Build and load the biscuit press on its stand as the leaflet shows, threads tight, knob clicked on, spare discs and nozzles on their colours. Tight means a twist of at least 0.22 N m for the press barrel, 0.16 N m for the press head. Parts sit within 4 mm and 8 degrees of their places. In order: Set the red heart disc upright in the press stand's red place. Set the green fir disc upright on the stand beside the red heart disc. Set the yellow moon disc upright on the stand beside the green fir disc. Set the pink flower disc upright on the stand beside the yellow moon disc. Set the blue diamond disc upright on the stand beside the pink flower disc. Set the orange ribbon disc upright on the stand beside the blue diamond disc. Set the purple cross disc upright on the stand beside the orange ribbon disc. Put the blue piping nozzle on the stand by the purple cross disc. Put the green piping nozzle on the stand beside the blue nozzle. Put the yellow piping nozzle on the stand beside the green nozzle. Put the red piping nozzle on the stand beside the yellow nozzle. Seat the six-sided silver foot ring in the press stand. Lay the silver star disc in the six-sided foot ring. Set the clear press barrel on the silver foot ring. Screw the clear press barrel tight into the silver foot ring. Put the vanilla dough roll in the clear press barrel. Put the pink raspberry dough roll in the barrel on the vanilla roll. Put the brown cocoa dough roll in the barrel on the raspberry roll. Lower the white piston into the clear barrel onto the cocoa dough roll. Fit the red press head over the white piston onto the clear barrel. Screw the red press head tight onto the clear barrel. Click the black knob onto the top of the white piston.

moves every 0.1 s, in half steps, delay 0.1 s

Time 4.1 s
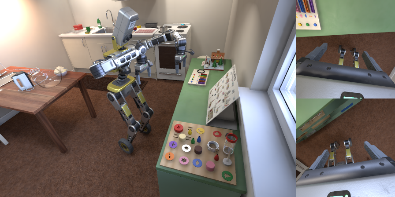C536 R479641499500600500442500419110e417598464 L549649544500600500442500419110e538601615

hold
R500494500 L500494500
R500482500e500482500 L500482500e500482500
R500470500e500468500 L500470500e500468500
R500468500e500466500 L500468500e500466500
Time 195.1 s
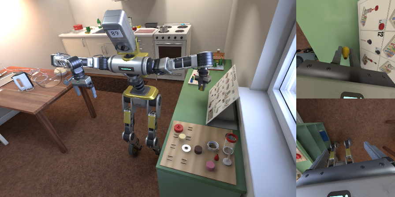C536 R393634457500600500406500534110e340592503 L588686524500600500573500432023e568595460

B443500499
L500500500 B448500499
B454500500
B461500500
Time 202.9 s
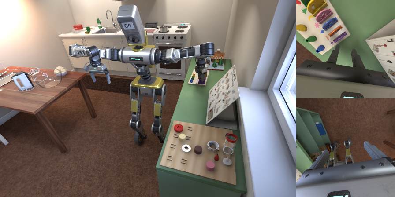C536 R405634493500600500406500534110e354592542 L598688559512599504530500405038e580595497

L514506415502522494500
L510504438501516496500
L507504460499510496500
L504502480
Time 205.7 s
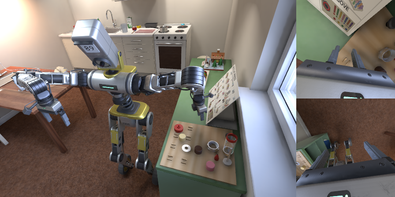C536 R371634394500600500406500533110e321592446 L566689442517598503513501401038e537585397

B559501501
B555501501
B549500501
B543499501
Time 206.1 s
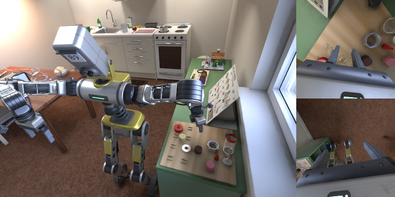C536 R364634369500600500405500532110e313592421 L558689419517598503514501401038e529585373

B537500501
B530500501
B523500500
B515500500
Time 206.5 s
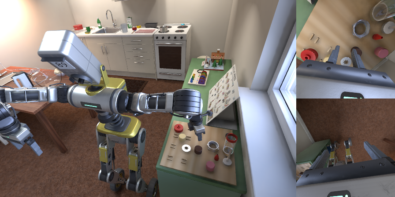C536 R359634356500600500405500532110e308592405 L554689406517598503514501401038e524585357

B508500500
hold
hold
hold
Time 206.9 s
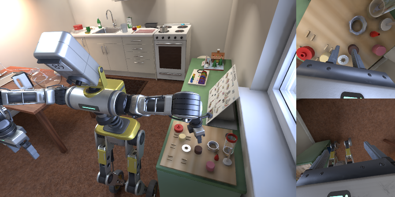C536 R358634352500600500405500532110e306592401 L553689402517598503514501401038e523585353

hold
L502500499
L512500489501504498500
L524500476501510498500
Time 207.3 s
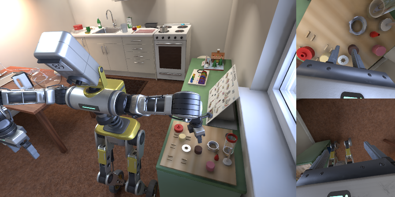C536 R358634353500600500405500532110e306592401 L553689402517598503514500401038e523585353

L542500456499516496500
L561498441500522494500
L570500431500526492500
L570500431498526491500
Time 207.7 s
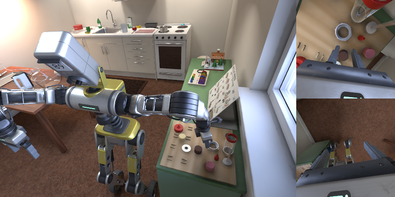C536 R358634353500600500405500532110e306592401 L561689394520598501503500400038e521584352

L557498441498522493500
L541498458499516496500
L526500474501510496500e498508493
L514500487501504498500e498508493
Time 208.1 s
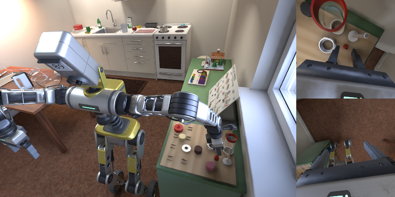C536 R358634353500600500405500532110e306592401 L574689381525597496485500401038e521584352

hold
hold
hold
hold
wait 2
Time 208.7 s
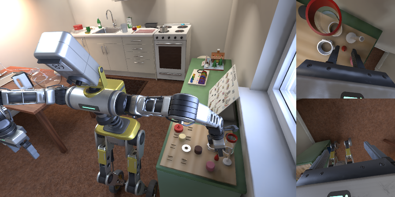C536 R358634352500600500405500532110e306592401 L575689380526597496485500401038e520585351

hold
L499500502
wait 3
L498510499
L498520501
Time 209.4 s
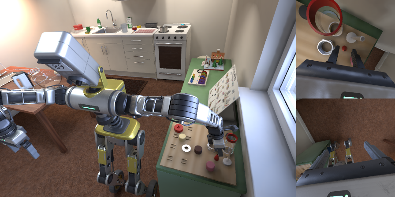C536 R358634352500600500405500532110e306592401 L575689380526597496485500401038e520585351

L498532501
L498542501
L496546499
L498544499
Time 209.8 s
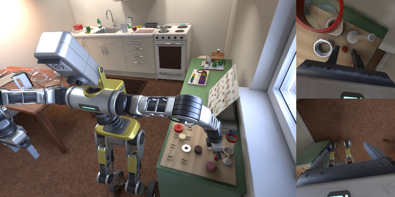C536 R358634353500600500405500532110e306592401 L575696380525597496485500401038e524588353

L501536498
L500526500
L500514500
L500508500
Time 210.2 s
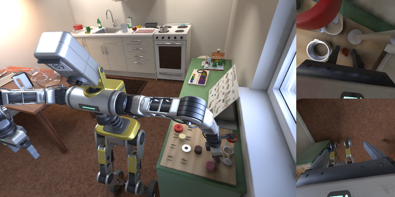C536 R358634352500600500405500532110e306592401 L575704380525597496485500401038e528592355

hold
L500500500
L500498500500500500497
hold
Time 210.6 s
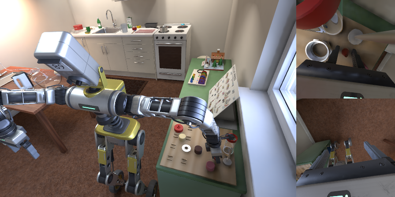C536 R358634352500600500405500532110e306592401 L575705380526597496485500401037e528593355

L500500500500500500497
hold
L500500500498500499497
hold
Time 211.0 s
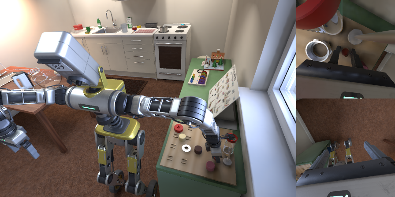C536 R358634352500600500405500532110e306592401 L575704380526597496485500401032e528593355

L500500500500500500497
hold
L500500500500500500497
hold
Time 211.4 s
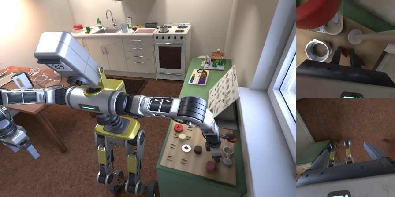C536 R358634352500600500405500532110e306592401 L575704380526597496485500401024e528593355

L500500500500500500497
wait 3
L500494500
L498486501
L491474510500498500500
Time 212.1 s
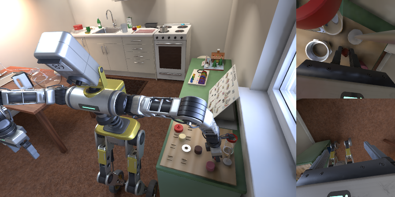C536 R358634352500600500405500532110e306592401 L575704380526597496485500401023e528592355

L483464522500494500500
L467460541500490500500
L455460554500488500500
L448460564500486500500e484484491
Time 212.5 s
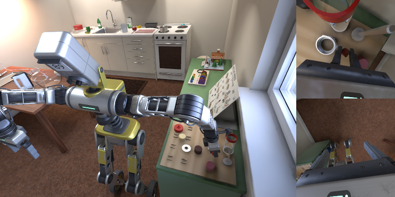C536 R358634352500600500405500532110e306592401 L572698383526596496487500401023e525588354

L443462567500484500500e488490492
L446464565500484500500
L451470561499486502500
L464478544501490502500
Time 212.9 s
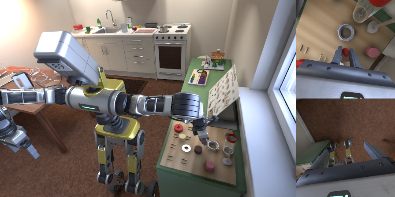C536 R358634352500600500405500532110e306592401 L560690397526596499498499400023e522585353

L478486527502494501500
L490494512
hold
hold
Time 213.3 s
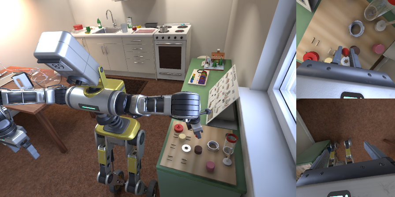C536 R358634352500600500405500532110e306592401 L553685405526597501505500400023e522585353

L500500500 B499500500
B496500500
B489500500
B482500500
